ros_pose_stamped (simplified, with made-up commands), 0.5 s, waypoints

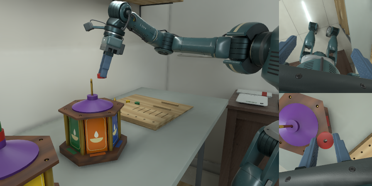R 528 -403 232, 31 -5 -95, -17 -99 -1, 30. L 352 26 451, 0 0 -100, 0 -100 0, 110. Base. Camera 749 263 345, -46 -85 -26, -88 48 1
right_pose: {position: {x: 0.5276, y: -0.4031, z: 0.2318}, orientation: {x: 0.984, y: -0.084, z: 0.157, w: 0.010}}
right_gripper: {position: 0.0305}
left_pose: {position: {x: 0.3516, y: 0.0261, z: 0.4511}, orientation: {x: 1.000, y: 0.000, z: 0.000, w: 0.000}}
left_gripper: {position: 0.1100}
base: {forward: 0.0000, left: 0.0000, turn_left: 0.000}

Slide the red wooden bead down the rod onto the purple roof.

right_pose: {position: {x: 0.5620, y: -0.3483, z: 0.2586}, orientation: {x: 0.987, y: 0.006, z: 0.160, w: -0.003}}
right_gripper: {position: 0.0000}
left_pose: {position: {x: 0.3517, y: 0.0263, z: 0.4511}, orientation: {x: 1.000, y: 0.000, z: 0.000, w: 0.000}}
base: {forward: -0.0001, left: 0.0000, turn_left: 0.000}
